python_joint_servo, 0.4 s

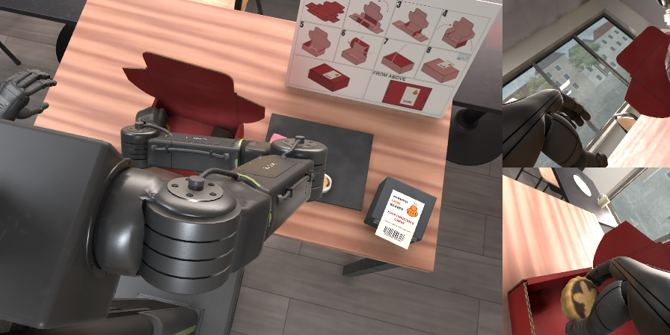R joints 36 25 -97 111 -4 -76 69, 329 12 913, 7 -13 -99, 87 49 0, 53, tips 12 9 105, 20 79 106, 5 72 105, -8 36 47, -18 35 43. L joints -48 36 1 121 0 14 20, 331 232 1014, 66 -25 -70, -62 34 -71, 48, tips 13 -9 104, 17 -69 106, 3 -70 105, -10 -70 102, -23 -72 92. Torso joints 926. Base. Camera 25 -288 1812, 29 7 -95, 22 -98 -1
right.servo_j([0.629, 0.431, -1.695, 1.939, -0.077, -1.318, 1.200])
right.gripper.move(0.053)
right.move_thumb(0.012, 0.009, 0.105)
right.move_index(0.020, 0.079, 0.106)
right.move_middle(0.005, 0.072, 0.105)
right.move_ring(-0.008, 0.036, 0.047)
right.move_little(-0.018, 0.035, 0.043)
left.servo_j([-0.840, 0.624, 0.015, 2.114, -0.003, 0.248, 0.350])
left.gripper.move(0.048)
left.move_thumb(0.013, -0.009, 0.104)
left.move_index(0.017, -0.069, 0.106)
left.move_middle(0.003, -0.070, 0.105)
left.move_ring(-0.010, -0.070, 0.102)
left.move_little(-0.023, -0.072, 0.092)
torso.move(0.926)
base.move(0.000, 0.000, 0.000)

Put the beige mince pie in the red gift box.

right.servo_j([0.558, 0.380, -1.730, 1.690, -0.175, -1.137, 1.275])
right.gripper.move(0.039)
right.move_thumb(0.012, 0.016, 0.104)
right.move_middle(0.005, 0.065, 0.104)
right.move_little(-0.018, 0.034, 0.043)
left.servo_j([-0.839, 0.623, 0.014, 2.111, -0.004, 0.250, 0.350])
left.move_thumb(0.013, -0.010, 0.105)
left.move_middle(0.003, -0.069, 0.105)
left.move_ring(-0.010, -0.069, 0.102)
left.move_little(-0.023, -0.071, 0.092)
